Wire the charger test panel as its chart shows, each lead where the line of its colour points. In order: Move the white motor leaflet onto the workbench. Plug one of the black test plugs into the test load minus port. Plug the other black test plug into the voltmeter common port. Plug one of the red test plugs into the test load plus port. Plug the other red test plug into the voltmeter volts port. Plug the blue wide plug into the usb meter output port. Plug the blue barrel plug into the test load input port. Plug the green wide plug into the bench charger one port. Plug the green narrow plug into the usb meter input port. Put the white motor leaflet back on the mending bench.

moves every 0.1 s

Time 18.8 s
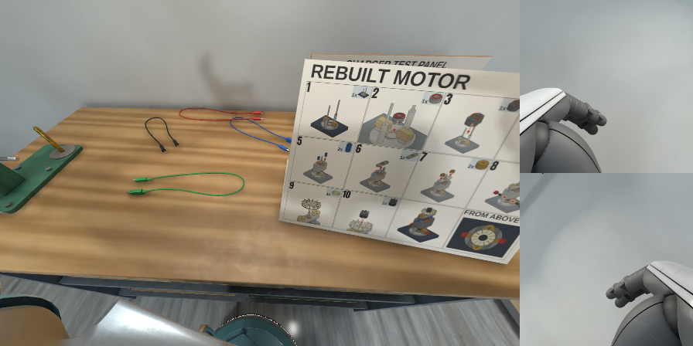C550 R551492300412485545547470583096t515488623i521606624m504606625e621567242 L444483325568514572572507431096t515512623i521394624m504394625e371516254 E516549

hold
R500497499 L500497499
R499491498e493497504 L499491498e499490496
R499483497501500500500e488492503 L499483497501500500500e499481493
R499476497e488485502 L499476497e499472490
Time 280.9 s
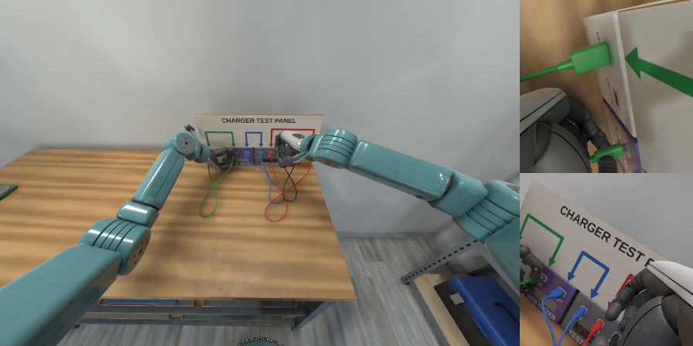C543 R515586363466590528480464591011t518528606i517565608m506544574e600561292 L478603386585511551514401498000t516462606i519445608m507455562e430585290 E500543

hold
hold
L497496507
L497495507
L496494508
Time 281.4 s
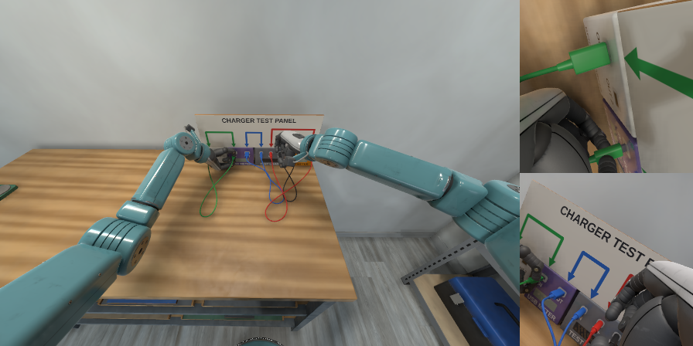C543 R515586363466590528480464591011t518528606i517565608m506544574e600561292 L478603386585511552514401499000t516462606i519445608m507455562e431585290 E500543

L496494510
hold
hold
hold
L495494510
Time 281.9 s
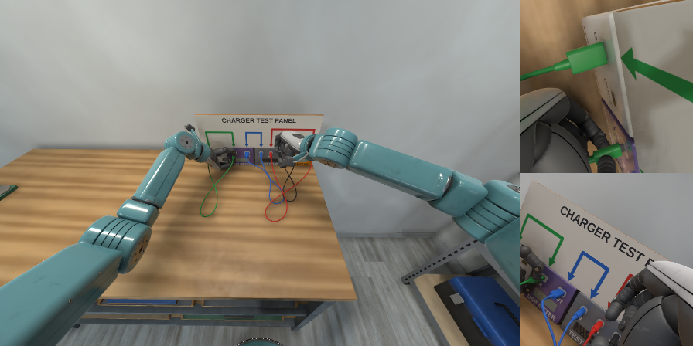C543 R515586363466590528480464591011t518528606i517565608m506544574e600561292 L479603386585511551514401499000t515462605i519445608m507455562e431584290 E500543

L495494511
hold
hold
Lt507476481
hold
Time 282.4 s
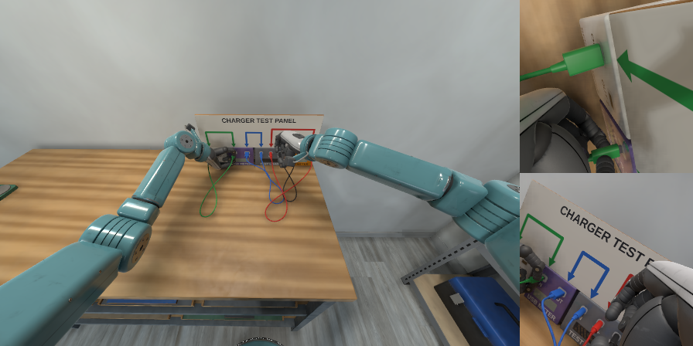C543 R515586363466590528480464591011t518528606i517565608m506544574e600561292 L478603387585511551514401499000t514461605i519445608m507455562e431584291 E500543

hold
L497495507501499500500
L498496505499497500500
L499496504496494500500
L499497503494492501500
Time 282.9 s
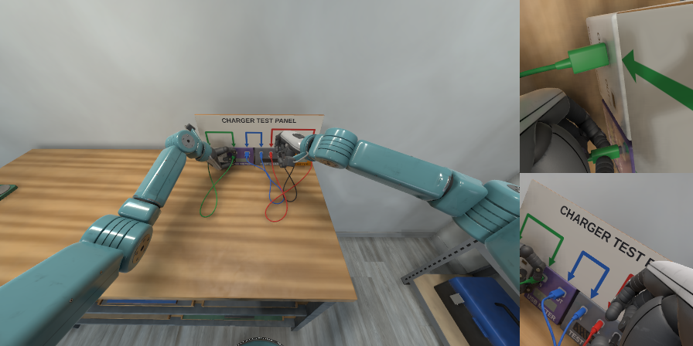C543 R515586363466590528480464591011t518528606i517565608m506544574e600561291 L479603387583513554514401503000t514461605i519445608m507455562e432584291 E500543

L499497503492491501500
L499497503492492500500
L498498504495494500500
hold
hold
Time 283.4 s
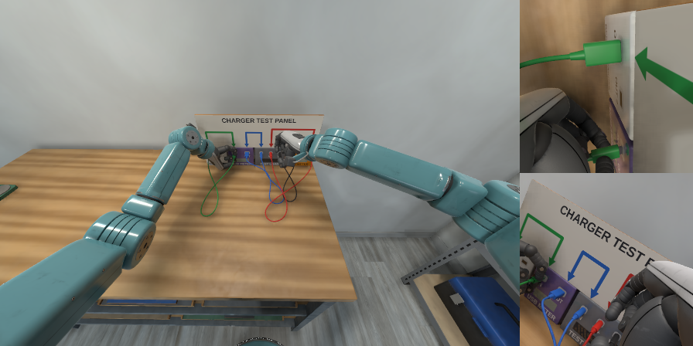C543 R515586363466590528480464591011t518528606i517565608m506544574e600561292 L479603387576519561513402515000t513461605i519445608m507455562e433583292 E500543

hold
L496499505
L495498506
L495498508
L494497509
L494496508
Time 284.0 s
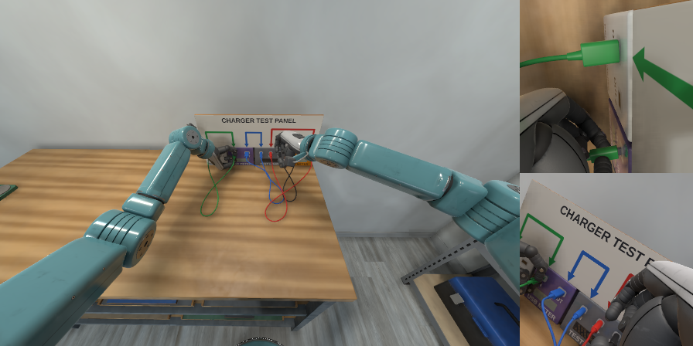C543 R515586363466590528480464591011t518528606i517565608m506544574e600561292 L479603388577520561513402516000t512460604i519445607m507455562e433582292 E500543

hold
hold
L495496505
L496497503
L497498501
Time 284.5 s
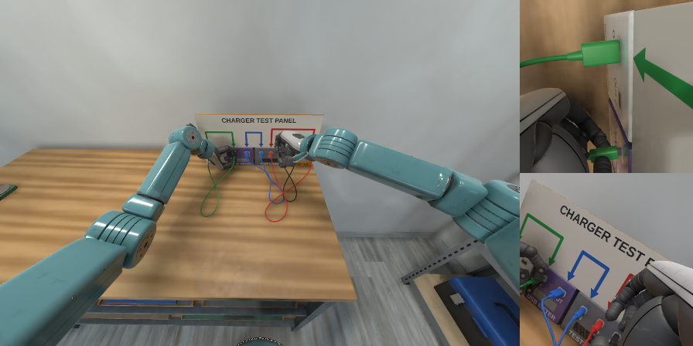C543 R515586363466590528480464591011t518528606i517565608m506544574e600561291 L479603387576520561513402515000t512460604i519446607m507455562e433582292 E500543

L498498500
hold
L497498501
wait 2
L498499501t505487492i503514491
L498500500t499500500i500501500
Lt500501500i500499500
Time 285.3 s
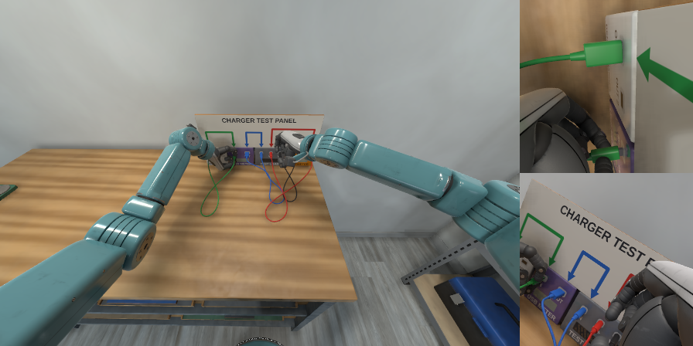C543 R515586363466590528480464591011t518528606i517565608m506544574e600561291 L479603387576519562513402515000t512462605i519444608m507455562e433583291 E500543

L499500501t500501500
Lt501502500i500499499
L500500500t501502500i500499499
L500500495t503506501i500495499m500501504
L500501490t504506501i499494499m500502507
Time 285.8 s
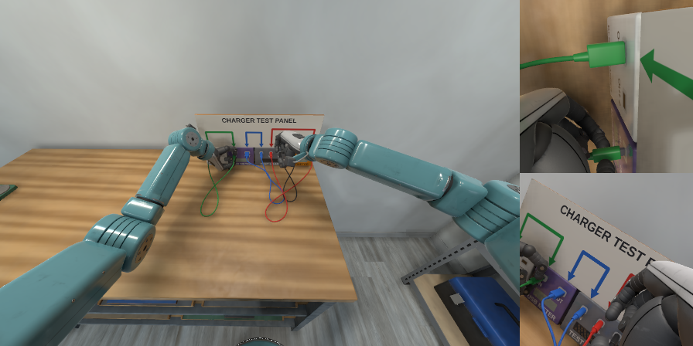C543 R515586363466590528480464591011t518528606i517565608m506544574e600561291 L479603386576519562513402515004t514466605i519440607m507456564e433584291 E500543

L500502489t503503501i499496500m500501508
L500502490t502500501i499499501m500501507e492507494
L500501493m500500505
Li500501500m499500504
Lt501500500m499499503
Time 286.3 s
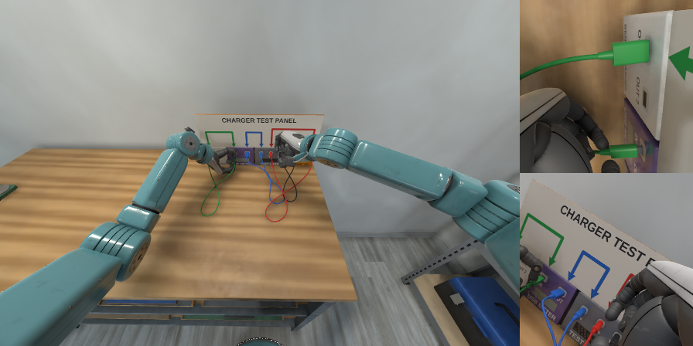C543 R515586363466590528480464591011t518528606i517565608m506544574e600561291 L479603382576519562513402515006t517468606i518438608m506457574e430587288 E500543

Lm499499503
Lm500500501
Lm500500499
hold
hold
hold
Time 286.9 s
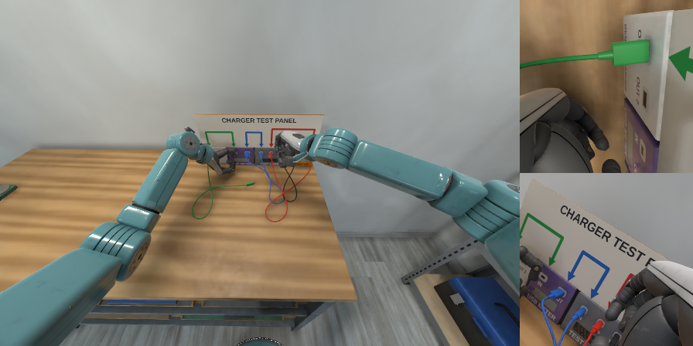C543 R515586363466590528480464591011t518528606i517565608m506544574e600561291 L479604382576519562513402515006t518468606i518438608m506457574e430587288 E500543

L501496497500501505500t500504500i500497500
L501491492499502510500
L502485488499502514500
L503483486499503517500
L503483485499504519500
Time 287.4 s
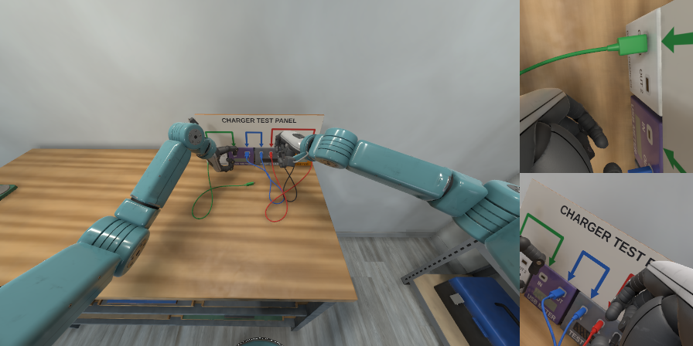C543 R515586363466590528480464591011t518528606i517565608m506544574e600561291 L480599378573535559532407515011t518471606i518435608m506457574e430584290 E500543

L502485485499506518500
L501492487500509516500
L499498490501513514500
L498501492501515512500
L497502493502516511500
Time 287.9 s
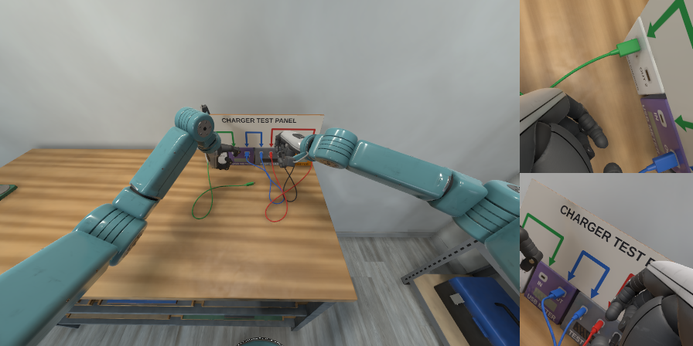C543 R515586363466590528480464591011t518528606i517565608m506544574e600561291 L479596371570555546559420506011t518471606i518435608m506457574e429579293 E500543

L498502492503516511500
L498502492504516511500
L498502492504516510500
L498502492504516510500
L498502492505515510500
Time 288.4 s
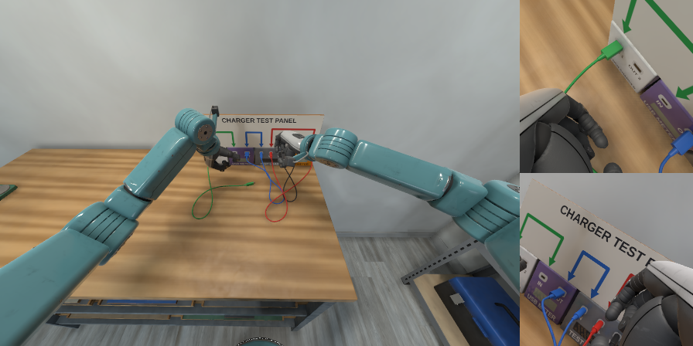C543 R515586363466590528480464591011t518528606i517565608m506544574e600561291 L478597366569566530572433481011t518471606i518435608m506457574e425578293 E500543

L498503491506515510500
L498504491507515510500e486499497
L498503492507516509500
L499502492507516509500
L499503491508515509500
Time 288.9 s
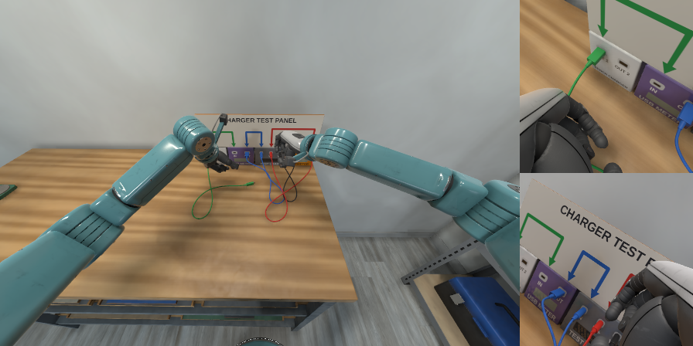C543 R515586363466590528480464591011t518528606i517565608m506544574e600561291 L477599361563575520573451452011t518471606i518435608m506457574e418578291 E500543

L498503490509515508500
L498503490509515507500
L498503491509515507500
L499503491509516507500
L498503491510515506500
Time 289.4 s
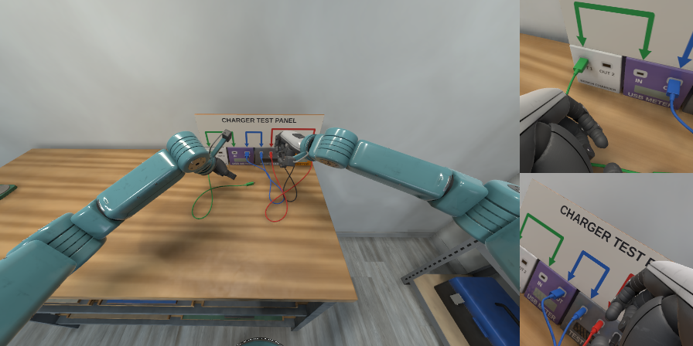C543 R515586363466590528480464591011t518528606i517565608m506544574e600561291 L476601356557581516561471426011t518471606i518435608m506457574e410579286 E500543

L498503490511515505500
L498503490511515504500
L498503490510515504500
L498503492509513503500e483498488
L498503493508510502500
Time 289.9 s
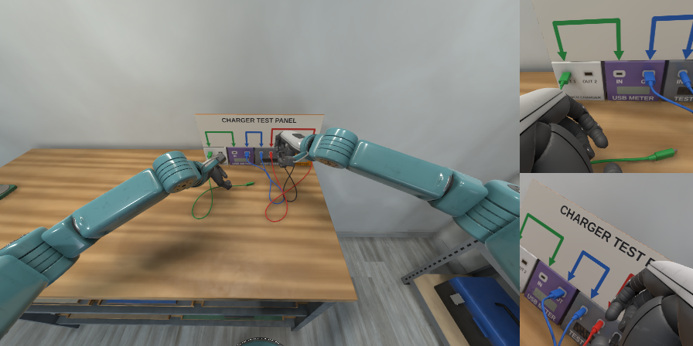C543 R515586363466590528480464591011t518528606i517565608m506544574e600561291 L475603351554582517541492409011t518471606i518435608m506457574e401580279 E500543

L498502494507508502500
L499502495506508501500
L499501497
L500501499501502500500
L500500500
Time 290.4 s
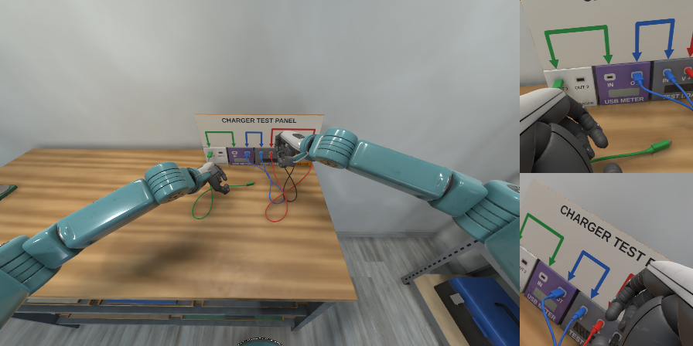C543 R515586363466590528480464591011t518528606i517565608m506544574e600561291 L475603349555582518531500405011t518471606i518435608m506457574e397580275 E500543

hold
L501501501t500498500i500503500
L508506508i500503499
L517513516500499500500t500491497i501509496m500500498
L524519522t500499500i500501500m501500500
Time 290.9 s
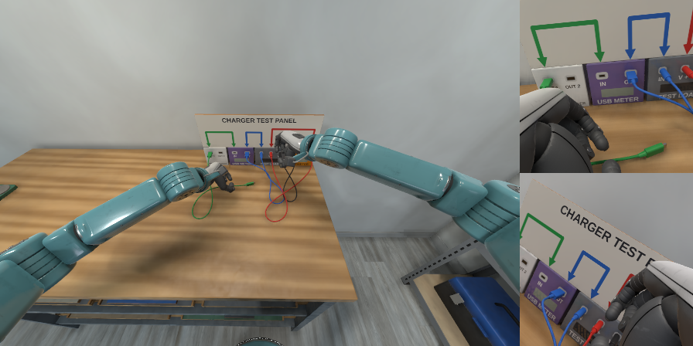C543 R515586363466590528480464591011t518528606i517565608m506544574e600561291 L479607353555582518531500405003t518466605i518441606m506457573e401582278 E500543

L527522525500499500500t501495498i501506498m500500499
L523523520t500502502i499497502m500500502
L517522513500499500500t500502501m500500501
L510519507e512505503
L505515503
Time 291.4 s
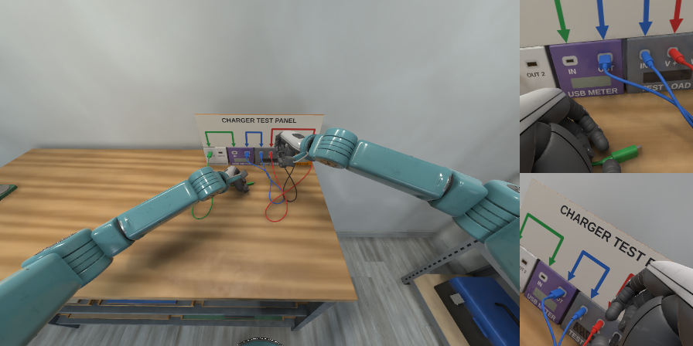C543 R515586363466590528480464591011t518528606i517565608m506544574e600561291 L489618361554582518532500405006t518468606i518438608m506457574e413586282 E500543

L502508501
hold
hold
hold
Lt500496500i501504500
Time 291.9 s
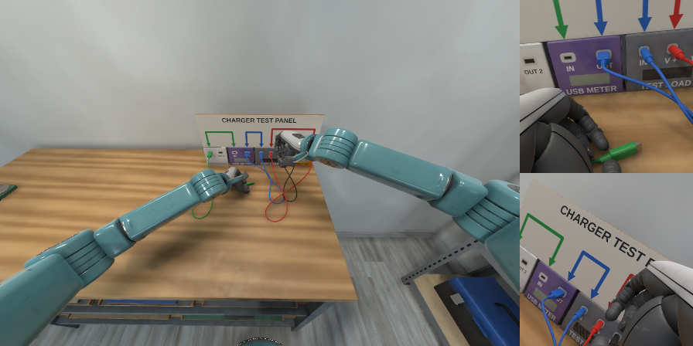C543 R515586363466590528480464591011t518528606i517565608m506544574e600561291 L489619361554582519532500405006t518468606i518438607m506457574e414587282 E500543

hold
Lt500496500i501505500
Li500504500
Li500504500
Lt499498500i500504500
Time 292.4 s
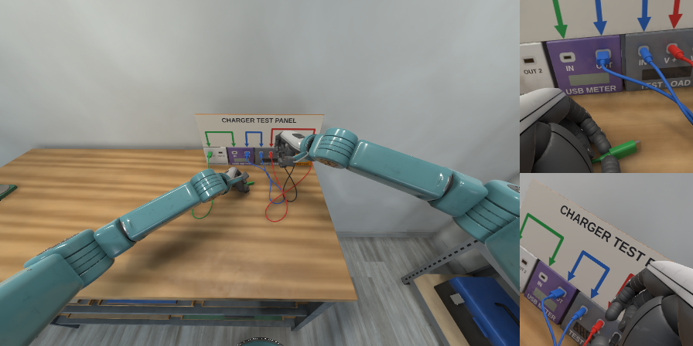C543 R515586363466590528480464591011t518528606i517565608m506544574e600561291 L489619361554582519532500405000t518464606i519445608m506457574e414587282 E500543

Lt499501500i500501500
Lt500497498i501504498m500500498
Lt500493496i501507496m500500497
Lt500492496i501508496m500500497
Lm500500497
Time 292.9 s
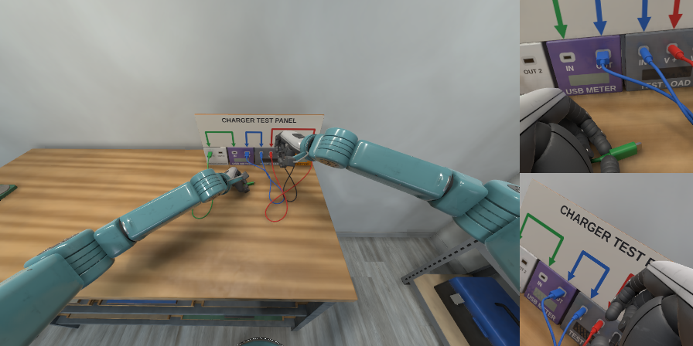C543 R515586363466590528480464591011t518528606i517565608m506544574e600561291 L489619361554582519532500405000t518464606i519446608m507457571e414587282 E500543

Lt501492496m500500497
Lm500500497
Lm500500497
hold
L499496500m500500497
L499485500
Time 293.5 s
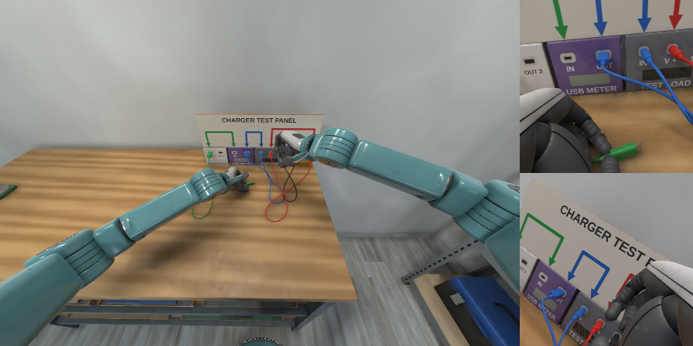C543 R515586363466590528480464591011t518528606i517565608m506544574e600561291 L489618361554582518532500405000t518464606i519446608m507457566e414587282 E500543

L500471501497497499500t501493497i502507496m500500497
L499460502493494498500t500496498i501504498m500499498
L499458503490491496500t500497498e506479517
L498462504488489495500i500503498
L497472503486488494500
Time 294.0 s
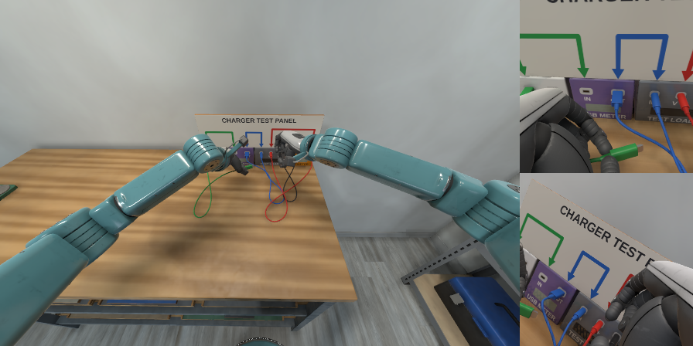C543 R515586363466590528480464591011t518528606i517565608m506544574e600561291 L488599362557581514545483412000t518464606i519446608m507456563e416579289 E500543

L496484503486488493500
L495493503486488493500
L495498502487488492500
L495501502488488492500
L495502502488488491500
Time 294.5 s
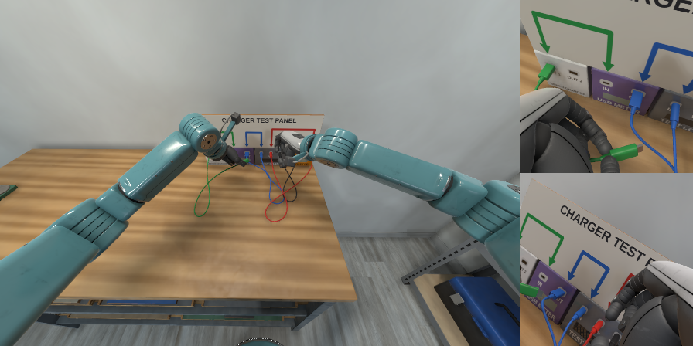C543 R515586363466590528480464591011t518528606i517565608m506544574e600561291 L486596363566574508558456432000t518464606i519446608m507456563e421576293 E500543

L495502502488488491500
L495502501489488490500
L495502501489488490500
L495502501490488489500
L496502501490488488500
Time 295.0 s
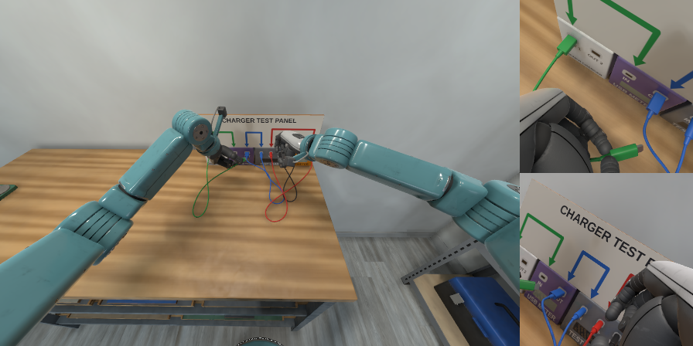C543 R515586363466590528480464591011t518528606i517565608m506544574e600561291 L484596364578562511560432457000t518464606i519446608m507456563e423577292 E500543

L495503501491487488500
L495503501491487488500
L495502501492488488500
L495502501493488487500
L495502501493487487500e495509493
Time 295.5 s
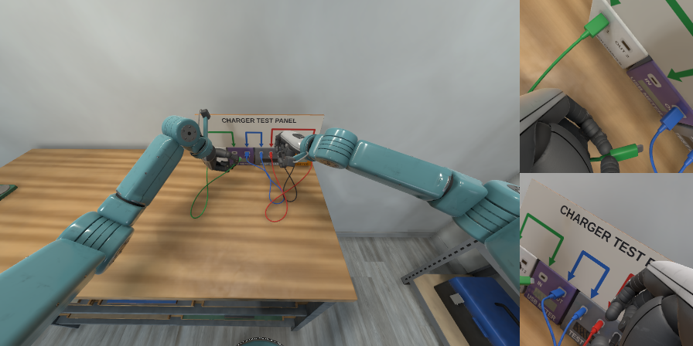C543 R515586363466590528480464591011t518528606i517565608m506544574e600561291 L482597365586546520550416479000t518464606i519446608m507456563e423582290 E500543

L496503500494487486500
L496502500495488486500
L496502500495488486500
L496503500495488486500
L497503499496488485500
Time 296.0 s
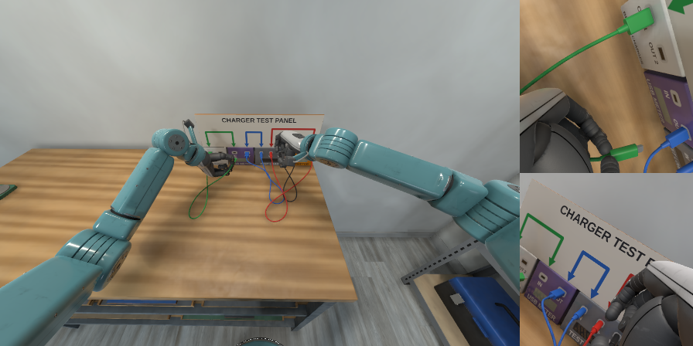C543 R515586363466590528480464591011t518528606i517565608m506544574e600561291 L479597366589524539527404499000t518464606i519446608m507456563e421588284 E500543

L497503500497487485500
L497504504498488486500
L497506510498489487500
L498508516499492490500
L499509521500496495500
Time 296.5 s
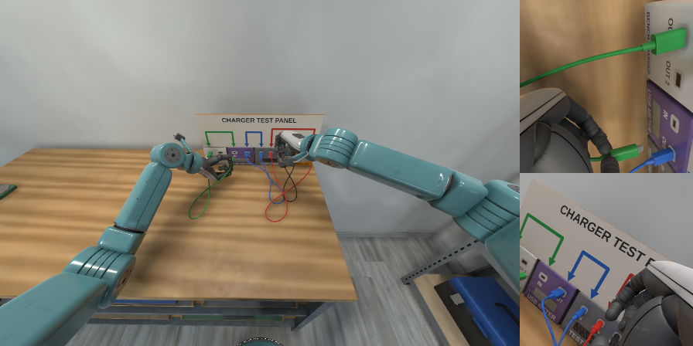C543 R515586363466590528480464591011t518528606i517565608m506544574e600561291 L478600371584506554504400505000t518464606i519446608m507456563e423595279 E500543

L500508522
L500507520t501496499i500504498
L500506514t501495498
Lt501496499
L500500502i501503498
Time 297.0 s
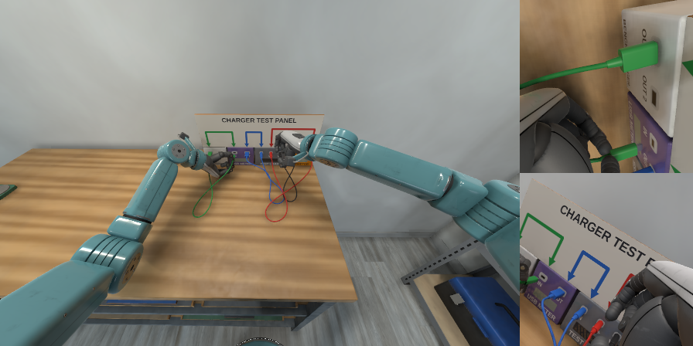C543 R515586363466590528480464591011t518528606i517565608m506544574e600561291 L478603378584506555504400505000t518464606i519446608m507456563e427591284 E500543

hold
hold
hold
hold
hold
hold
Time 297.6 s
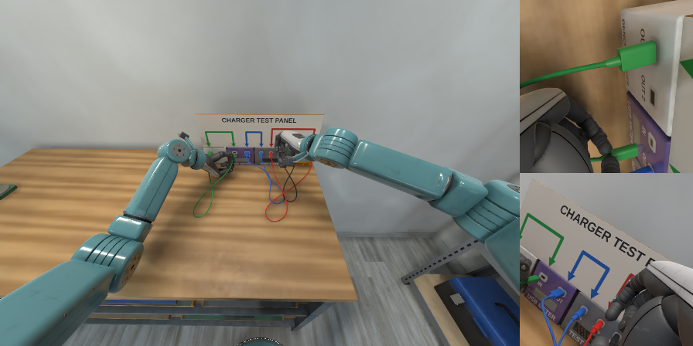C543 R515586363466590528480464591011t518528606i517565608m506544574e600561291 L478602379583506555504400505000t518464606i519446608m507456563e427591284 E500543

L500501502498500500500
L500501504497501499500
L501500505
L500500504499501500500
L500500502
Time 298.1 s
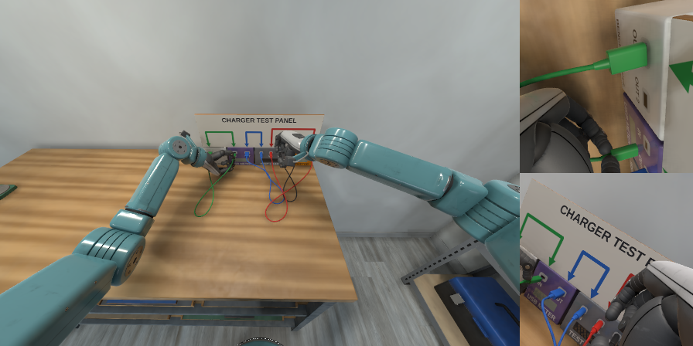C543 R515586363466590528480464591011t518528606i517565608m506544574e600561291 L478603380584507553504400508000t518464606i519446608m507456563e428589286 E500543

L500500501
hold
hold
L500500500500499500500
L500500501500498500500
L500500502
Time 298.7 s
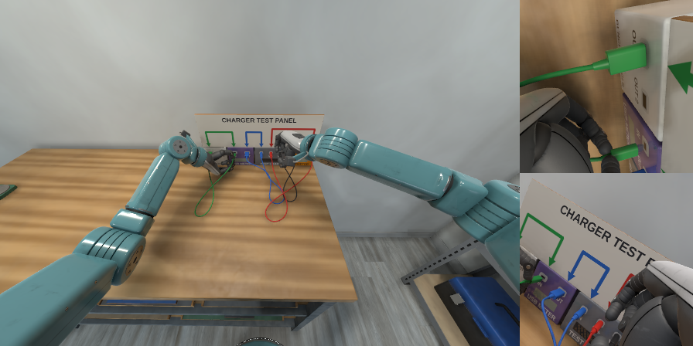C543 R515586363466590528480464591011t518528606i517565608m506544574e600561291 L478602381584507554504400508000t518464606i519446608m507456563e428588286 E500543

L500500503
L499499503
L499499503t501496498i500504498
Li500505497
Lt502494497i501506497
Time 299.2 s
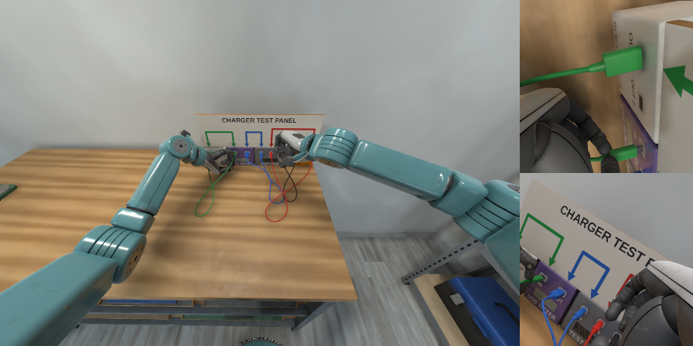C543 R515586363466590528480464591011t518528606i517565608m506544574e600561291 L478602382583507555504400508000t518464606i519446608m507456563e428588287 E500543

hold
Lt502493496i502507496
Lt502492495i502508495
Lt501492496
Lt500492496i500509495m500499499
